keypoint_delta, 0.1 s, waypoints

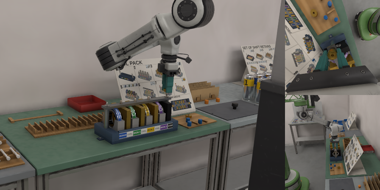R 128 409 1659, 0 100 0, 35 0 -94, 30. Base. Camera 584, 1 26 97, 100 -5 0

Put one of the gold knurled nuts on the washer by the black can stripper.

R499505500512501473491501528 B500500500
